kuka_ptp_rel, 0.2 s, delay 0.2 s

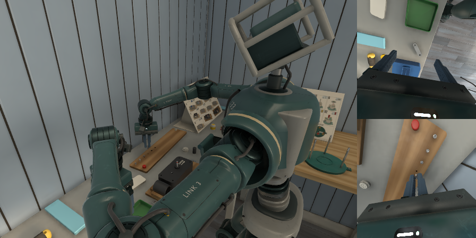R joints 87 7 -105 56 -84 76 -84, 566 -43 920, 0 0 -100, 73 68 0, 8. L joints 123 88 -120 126 -87 91 -51, 328 366 1028, 0 0 -100, -100 -1 0, 99. Torso joints 446. Base. Camera -48 632 1494, 48 -76 -43, -84 -54 1

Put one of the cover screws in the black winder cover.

R: PTP_REL {A1 1.42, A2 0.71, A3 1.22, A4 9.38, A5 -0.42, A6 1.04, A7 -11.55}
R: GRIP(0.3)
L: PTP_REL {A1 -0.02, A2 -0.05, A3 -0.01, A4 -0.05, A5 0.01, A6 -0.03, A7 -0.01}
